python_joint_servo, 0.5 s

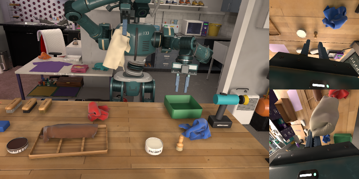R joints 124 27 -79 101 96 -102 -14, 437 -73 468, 50 -1 -86, -86 0 -50, 3. L joints 82 33 -64 79 71 -98 31, 592 196 255, 25 -4 -97, 18 98 0, 29. Torso joints 487. Base. Camera 1352 -60 604, -90 5 -43, 3 100 6
right.servo_j([2.168, 0.467, -1.377, 1.767, 1.676, -1.784, -0.251])
right.gripper.move(0.003)
left.servo_j([1.438, 0.577, -1.113, 1.385, 1.237, -1.704, 0.533])
left.gripper.move(0.029)
torso.move(0.487)
base.move(0.000, 0.000, 0.000)

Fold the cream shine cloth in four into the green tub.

right.servo_j([2.157, 0.472, -1.380, 1.786, 1.666, -1.777, -0.241])
right.gripper.move(0.000)
left.servo_j([1.426, 0.579, -1.114, 1.389, 1.230, -1.695, 0.535])
torso.move(0.497)
